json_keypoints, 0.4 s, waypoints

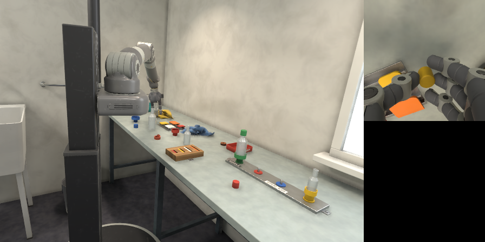R 348 719 83, 16 8 -98, 17 98 11, 19, tips 0 -18 175, 30 12 176, 0 23 179, -30 12 176. Base. Camera 22 -997 482, 29 92 -25, 96 -28 7
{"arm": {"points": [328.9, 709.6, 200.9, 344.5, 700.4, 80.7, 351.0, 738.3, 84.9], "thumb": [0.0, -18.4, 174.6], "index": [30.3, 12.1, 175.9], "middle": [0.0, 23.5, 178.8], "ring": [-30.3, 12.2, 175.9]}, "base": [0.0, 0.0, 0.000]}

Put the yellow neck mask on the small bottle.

{"arm": {"points": [366.9, 635.9, 248.8, 383.4, 632.7, 129.4, 388.0, 656.4, 131.8], "thumb": [0.0, -10.3, 171.7], "index": [30.3, 12.0, 175.9], "middle": [0.0, 10.6, 174.6], "ring": [-30.3, 12.0, 175.9]}}
